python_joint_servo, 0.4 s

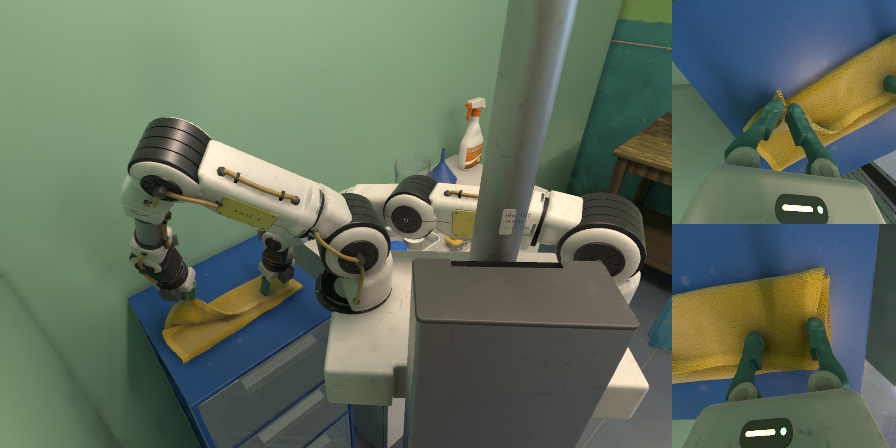R joints -69 85 4 36 -13 43 27, 285 397 24, 19 24 -95, 77 -63 0, 48. L joints 107 49 30 109 -2 22 -84, 191 570 76, 36 4 -93, 2 -100 -4, 3. Torso joints 778. Camera -457 126 748, 80 12 -59, 10 -99 -6
right.servo_j([-1.209, 1.481, 0.062, 0.624, -0.229, 0.748, 0.468])
right.gripper.move(0.048)
left.servo_j([1.865, 0.851, 0.517, 1.902, -0.043, 0.392, -1.468])
left.gripper.move(0.003)
torso.move(0.778)

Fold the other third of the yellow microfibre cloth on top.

right.servo_j([-1.209, 1.485, 0.062, 0.620, -0.229, 0.749, 0.468])
left.servo_j([2.244, 1.013, 0.687, 2.005, 0.026, 0.274, -1.657])
left.gripper.move(0.000)
